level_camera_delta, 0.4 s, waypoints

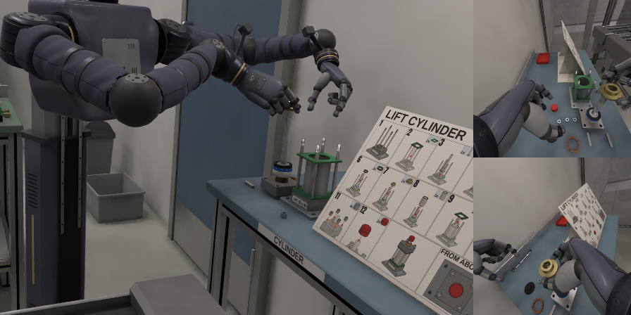R 142 209 1272, 58 61 53, 67 0 -74, 24, tips 15 19 124, 15 72 125, 6 45 63, -10 43 56, -22 41 51. L 247 222 1374, -34 87 -37, -73 0 68, 41, tips 15 -8 124, 15 -85 126, 6 -43 74, -10 -40 66, -22 -39 59. Base. Camera 427, 2 26 97, 100 -9 0

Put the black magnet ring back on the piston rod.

R501511498500500500484t501513498i501487498m500500500r500500500l500500500 L500500500500500500501t500500500i500499500m500500500r500500500l501499499 B500500500
